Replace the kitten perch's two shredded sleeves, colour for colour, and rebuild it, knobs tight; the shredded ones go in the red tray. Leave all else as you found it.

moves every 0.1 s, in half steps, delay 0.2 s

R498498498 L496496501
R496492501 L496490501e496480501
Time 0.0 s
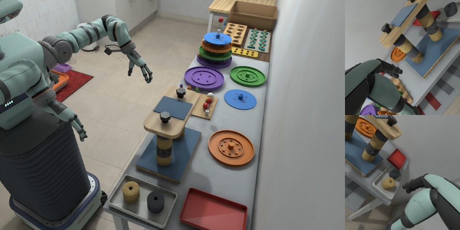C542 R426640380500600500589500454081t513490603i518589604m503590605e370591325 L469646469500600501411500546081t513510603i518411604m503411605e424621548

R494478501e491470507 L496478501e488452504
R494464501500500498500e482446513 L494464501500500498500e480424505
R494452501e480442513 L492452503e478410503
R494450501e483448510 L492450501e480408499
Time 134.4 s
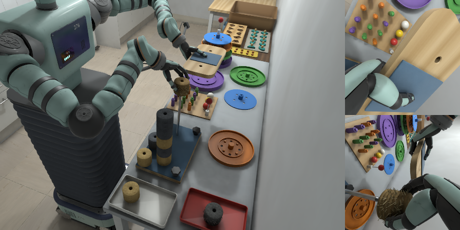C542 R513626429553577464557500582048t513509605i518569606m503569605e447611362 L539626478588500453500400500015t512474604i518447606m503447605e478589564

R518498397500516500500
R518500397500516498500
R518512399500516498500
R517524403500516500500
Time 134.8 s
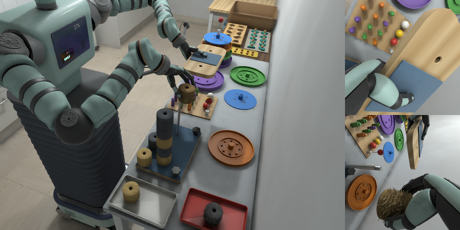C542 R516623411549577459564500577048t513509605i518569606m503569605e442608353 L539626478588500453500400500015t512474604i518447605m503447605e478589564

R515540407500516500500
R515554415500514500500
R514566423500512500500
R513574430498512498500
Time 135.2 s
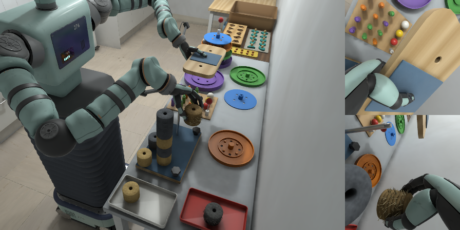C542 R521631387543577453573500568048t513509605i518569606m503569605e431612344 L538626478588500453500400500015t512474604i518447605m503447605e478589564

R511578434498510498500
R509578436500510500500
R509578436500510500500
R511580436500510498500
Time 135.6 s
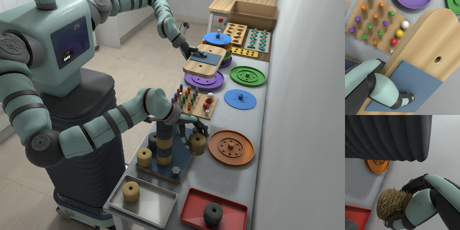C542 R525648372539577449579500562048t513509605i518569606m503569605e426619343 L538626478588500453500400500015t512474604i518447605m503447605e478589564

R512580438500510498500
R510580442500510500500
R505580461500506500500
R501574480
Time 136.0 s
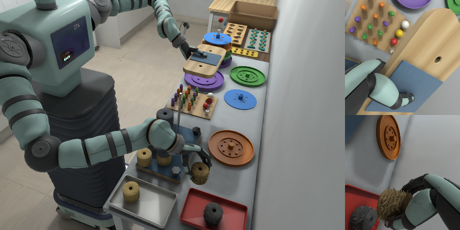C542 R528664359536577447583500556048t513509605i518569606m503569605e424624345 L538626478588500453500400500015t512474604i518447605m503447605e478589564

R499560492500502498500
R498542500
R498520502
hold
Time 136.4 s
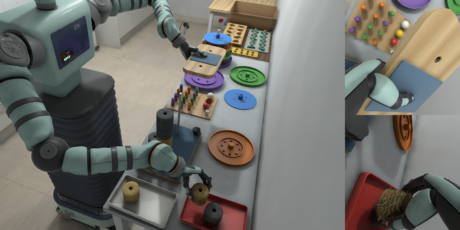C542 R529681353534577446585500553048t513509605i518569606m503569605e425630349 L539626478588500453500400500015t512474604i518447606m503447605e478589564

hold
hold
hold
R496516501
R496534503
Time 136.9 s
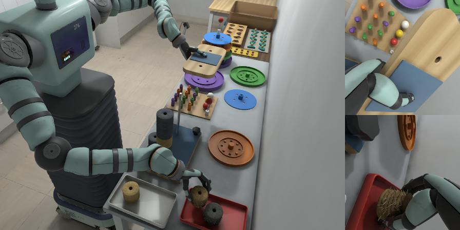C542 R529684353534577446585500553048t513509605i518569606m503569605e425631350 L538626478588500453500400500015t512474604i518447606m503447605e478589564

R496534503
R496522503
R496510501
hold
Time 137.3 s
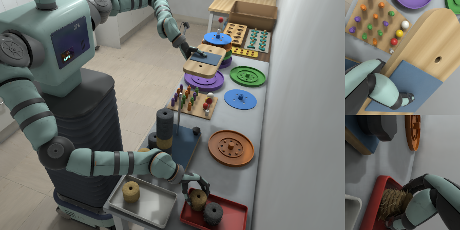C542 R529691353534577446585500553048t513509605i518569606m503569605e425633353 L539626478588500453500400500015t512474604i518447605m503447605e478589564

hold
hold
R498500500500498502500t501513498i500492499m500495499
Rt500505500i500497500m500498500 Lt501486495m500506498
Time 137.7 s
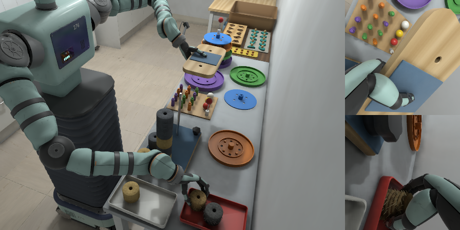C542 R529691353535576446585499553047t512509605i518569606m503569605e426634354 L538626478588500453500400500015t512474604i518447605m503447605e478589564

R498498498500500500500t500499500i500501500m500501500
Rt500499500i500502500m500502500
R496498501500502500500t500499500i500502500m500502500
R495494505t500499500i500502500m500503500
R488480516t501496500i500506500m500506500
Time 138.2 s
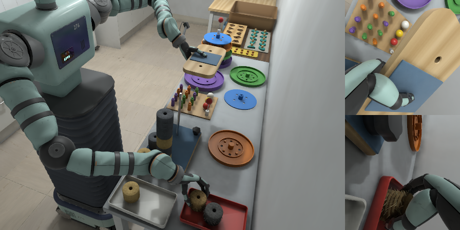C542 R529691353535577446584500554052t511506604i518570605m503570605e426634354 L538626478588500453500400500015t512474604i518447606m503446605e478589564

R478464531t501490500i500510500m500510500
R464454545500498500500t501491500
R452448547t501495500
R430462536500492500500m501502500
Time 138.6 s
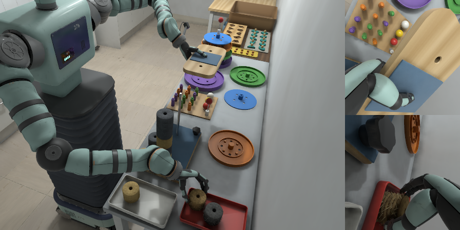C542 R526688357534577446585500553062t512502605i518577606m503576605e423635352 L539626478588500453500400500015t512474604i518447606m503446605e478589564

R408478521500484500500
R394490510500480500500t500501500
R390496505500480500500
R389498503500480500500
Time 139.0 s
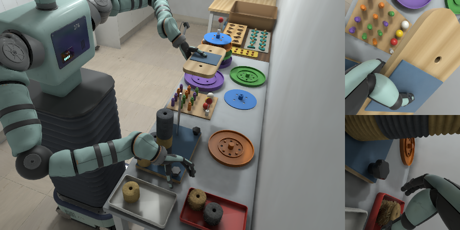C542 R509680365539576448580500560072t513496605i518581605m504581605e405635342 L539626478588500453500400500015t512474604i518447606m503446605e478589564

R389498503500478502500
R389498503500478502500e414450461
R389500503502478500500e415444467
R393500503502480500500
